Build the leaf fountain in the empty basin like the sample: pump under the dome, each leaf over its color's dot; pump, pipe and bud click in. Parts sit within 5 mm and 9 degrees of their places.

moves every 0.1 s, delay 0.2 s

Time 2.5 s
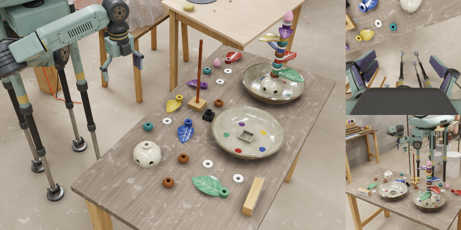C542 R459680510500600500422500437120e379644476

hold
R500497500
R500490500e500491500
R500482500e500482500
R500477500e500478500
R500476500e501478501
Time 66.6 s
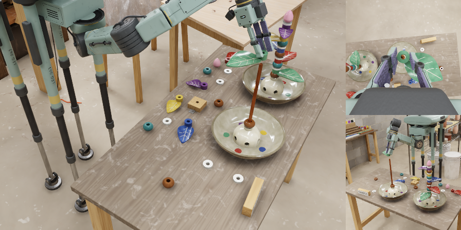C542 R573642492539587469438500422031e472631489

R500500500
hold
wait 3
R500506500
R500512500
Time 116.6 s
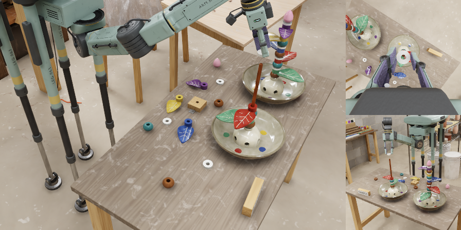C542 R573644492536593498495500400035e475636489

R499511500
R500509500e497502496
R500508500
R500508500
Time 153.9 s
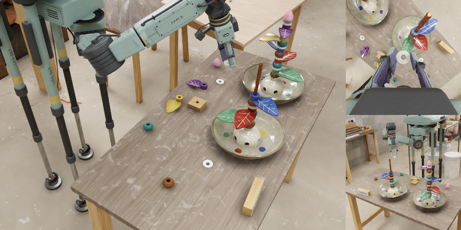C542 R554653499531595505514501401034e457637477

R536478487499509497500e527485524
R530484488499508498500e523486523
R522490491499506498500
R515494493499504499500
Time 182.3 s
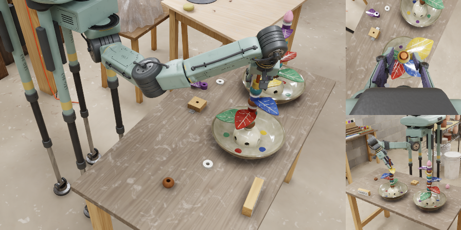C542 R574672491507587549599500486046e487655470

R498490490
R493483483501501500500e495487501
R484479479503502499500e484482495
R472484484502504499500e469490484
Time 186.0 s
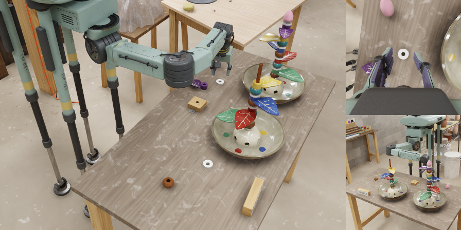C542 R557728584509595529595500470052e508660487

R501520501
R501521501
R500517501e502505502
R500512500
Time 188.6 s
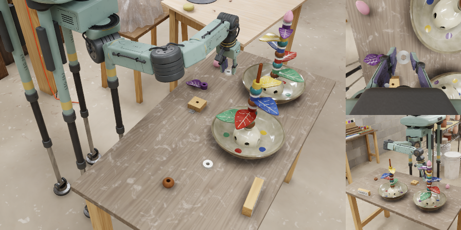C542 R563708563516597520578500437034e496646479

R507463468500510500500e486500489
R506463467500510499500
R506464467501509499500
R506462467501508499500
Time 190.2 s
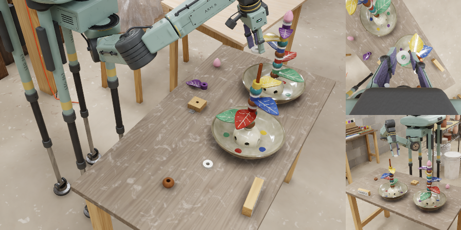C542 R572644501532594511531501405034e476631473

R502497484500504499500
R501499492500502499500
hold
hold
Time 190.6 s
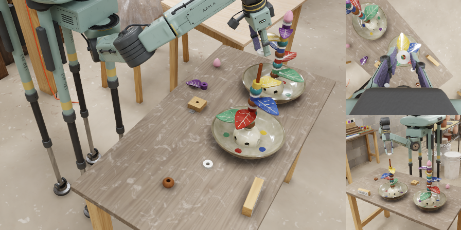C542 R574641491535593508522500402034e475630473

hold
hold
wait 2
R501507501500500503500
R502515501499501506500e507500504
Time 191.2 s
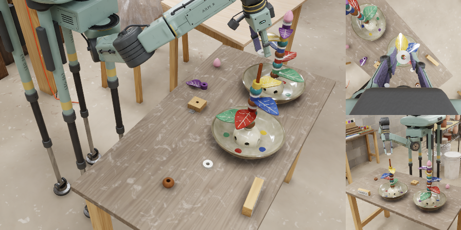C542 R574641491535593508522500402034e475630473

R502518501e504501501
R501516501499500502500
R499512500
R500509500
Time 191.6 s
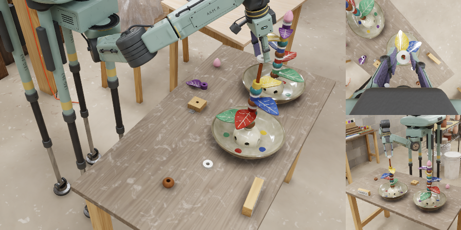C542 R574648492530595506521500402034e477631473

R500508500
R500509500
R500510500
R500512500
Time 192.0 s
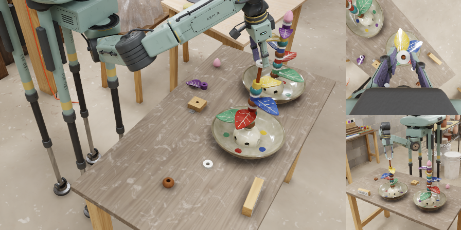C542 R574652492530595506521500402034e477634472

R500517500
R500522500e495509493
R500526500e494510492
R500524500e495511493
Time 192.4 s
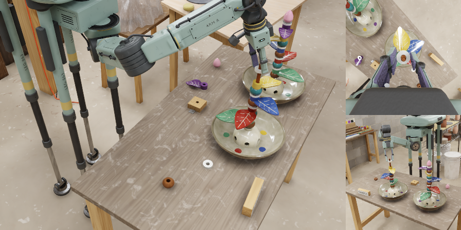C542 R574660492529595506521500402034e475637469

R500518500
R500511500
R500504500
hold
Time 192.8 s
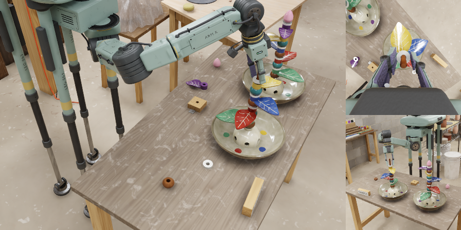C542 R574668492529595506521500402034e474641467

hold
R500500500500500500516
hold
hold
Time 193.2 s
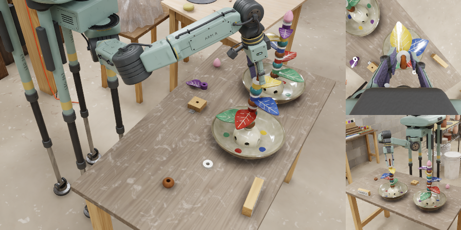C542 R574668492529595506521500402035e474641467

hold
hold
hold
R496496499
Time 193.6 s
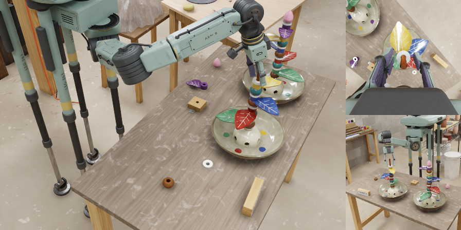C542 R574668492530595506521500402050e474641467

R489489498
R479489493501500499500
R469498487501499497500e466505485
R464512482501499497500e457512482
R464523479e457519483
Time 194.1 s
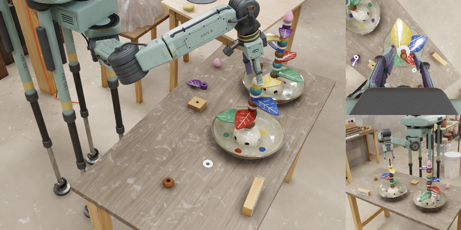C542 R567665490531595507521500402050e465641463

R465530477501500499508e459524485
R466533477e458526487
R466534477501501499500e457528490
R466534476500501498500e458527494
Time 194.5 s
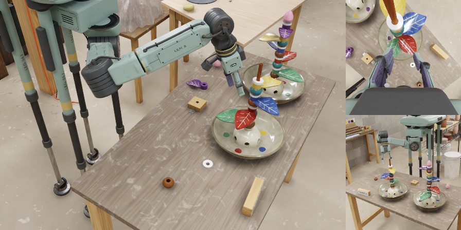C542 R552676480534594508521500402051e446651456

R466533475501500498500e456529497
R467531475501500497500
R467532474501500496500
R467532473501499496500
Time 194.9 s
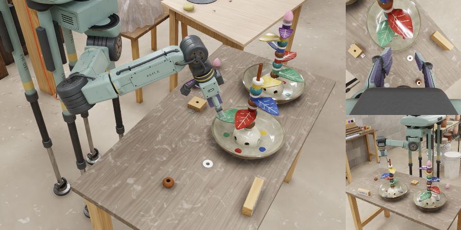C542 R537690470538592508521500402058e426665455

R467531474501499497500e460529511
R467532473500499498500e463525513
R468531473500498499500e470525513
R467532472e472525514
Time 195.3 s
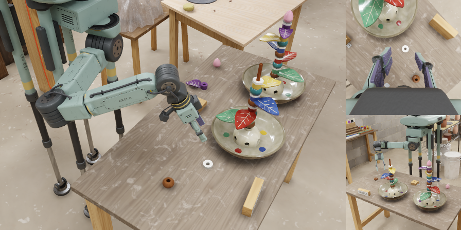C542 R522704458543590510522500402058e408679459

R469529473500500500500e474521515
R470528473500501499500e477518515
R473526476
R479520482500501499500
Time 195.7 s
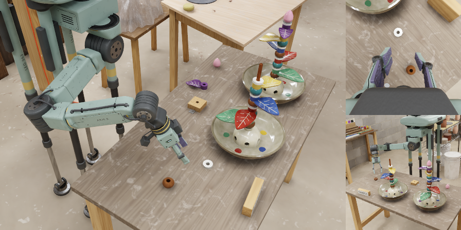C542 R508718446544589511523500403058e396689466

R485514487
R492508492500501500500
R497504496
R499501499
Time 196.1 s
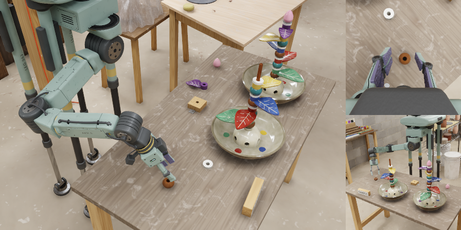C542 R499726438546588511522500402058e392694470

hold
hold
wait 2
R501507500
R501515500
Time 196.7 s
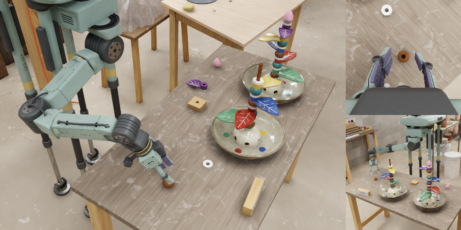C542 R499727438546588510521500402058e392694470

R500520500
R500521500e498508504
R500517500
R500512500
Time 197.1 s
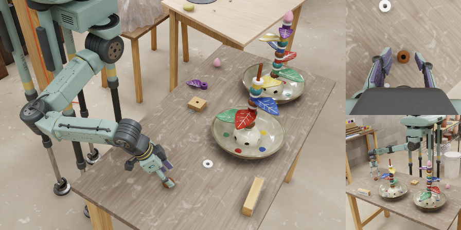C542 R499733438546588510522500402058e392698471

R500506500
hold
hold
R500500500500500500477
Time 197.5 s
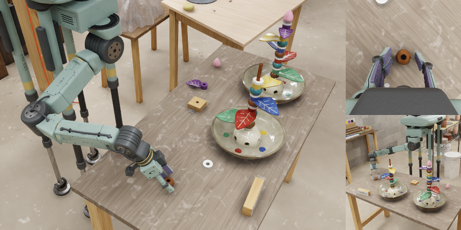C542 R499738438546588510521500402058e392700472

hold
hold
hold
hold
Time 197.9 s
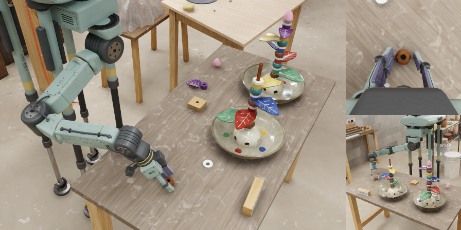C542 R499738438546588510521500402043e392700472

hold
hold
hold
hold
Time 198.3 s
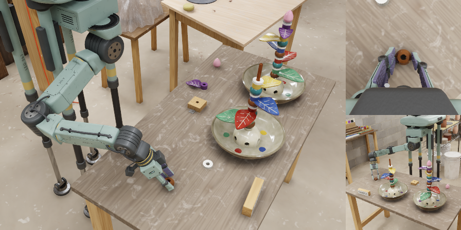C542 R499738438546588510521500402040e392700472

hold
R502490502
R506479504500499499500
R515470509
R523465513e513481486
R528462516e518476483
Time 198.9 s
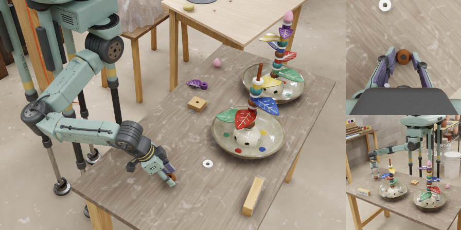C542 R502730440547588511522500403040e394697470

R530461518e522476483
R531460520500500500500e526474483
R531460520e526475485
R531460519500501500500e529472486
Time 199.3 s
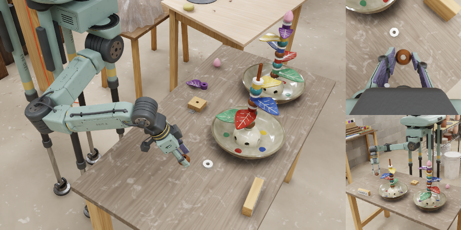C542 R515713448546588511522500403040e403685462

R530460519e529471488
R529459520500500500500e530472490
R528458519e531471493
R527458519e530469495
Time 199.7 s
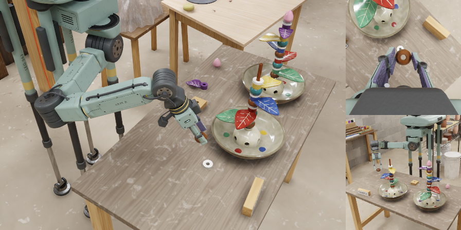C542 R528695456545589510521500402040e416672456

R527457520
R526457519
R527458520
R528459521e533467505
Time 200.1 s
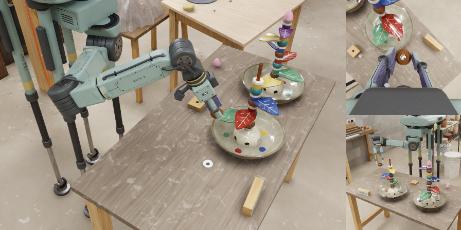C542 R540676465545589510522500402040e430659455

R528460523
R529462524499501500500
R531464525
R533467526500502499500e535474514
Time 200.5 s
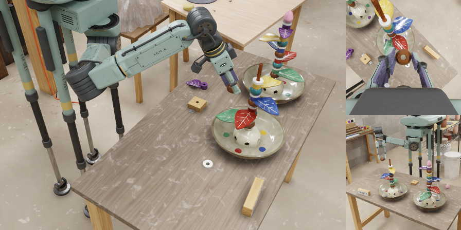C542 R553658475545589510521500402040e446645458

R533470527
R531476525500501498500e536491513
R526485521500500498500e531500510
R519493516501499498500
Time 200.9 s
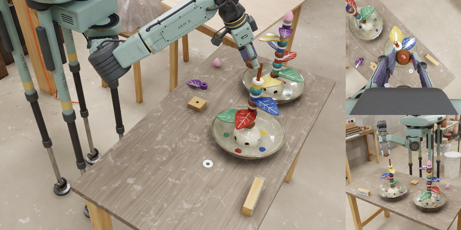C542 R567645486546588509519500402040e463637464

R512497512500499497500
R505500506500499498500
hold
hold
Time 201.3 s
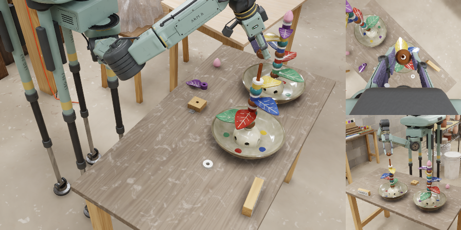C542 R573643492548587510521500402040e469637466

hold
hold
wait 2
R501505500
R501511500
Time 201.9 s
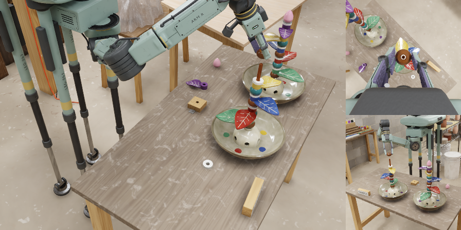C542 R573643492548587510521500402040e469637466

R500512500
R500510500
R500508500
R500508500
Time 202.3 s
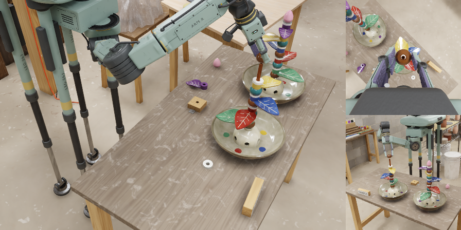C542 R573648492548587510521500402040e468640465

R500508500
R500509500
R500510500e496504497
R500512500e495504497
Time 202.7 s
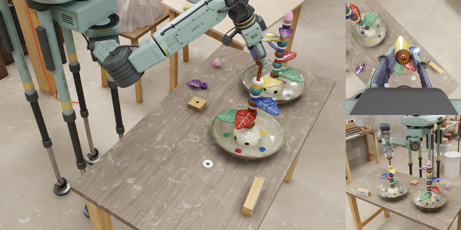C542 R573652492548587510521500402040e468642464

R500516500e496508496
R500520500e496511495
R500522500e496512495
R500520500e495512495
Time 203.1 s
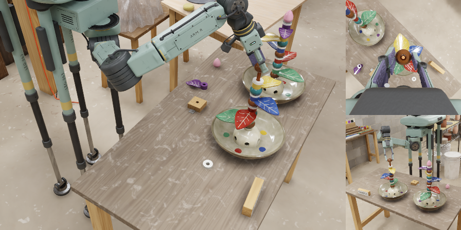C542 R573659492548587510521500402040e466645462

R500515500e497510496
R500510500e498505498
hold
hold
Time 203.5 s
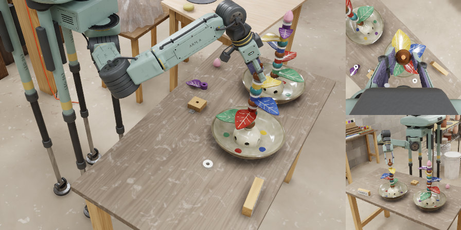C542 R573666492548587510521500402040e465649461

hold
hold
hold
R500500500500500500516
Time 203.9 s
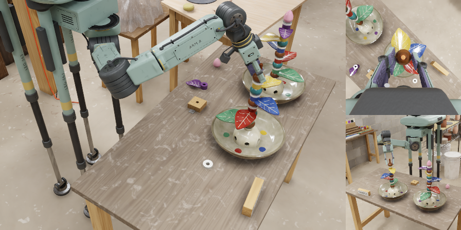C542 R573666492548587510521500402040e465649461

hold
hold
hold
hold
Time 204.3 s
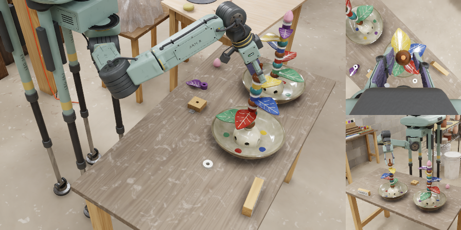C542 R573666492548587510521500402055e465649461

hold
R497497499
R490490498
R481487501500497500500
R471490509500491501500
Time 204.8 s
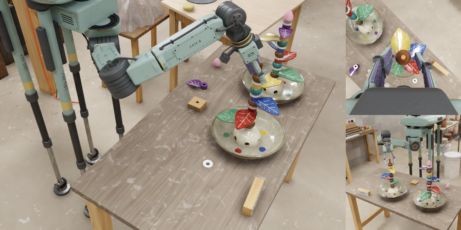C542 R572665491548587510521500402056e463648460

R465499518500486501500e480507493
R465512528500484501500e481514492
R467521535500482501491e486518493
R470526537500482501500
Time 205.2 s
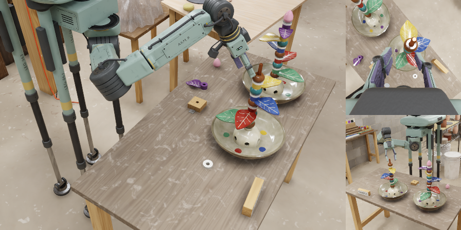C542 R559662497546587517535500406056e455652458

R472528537500481500500
R475527536501480500500
R480525533501481501500e503522498
R484523530501481500500e504520499
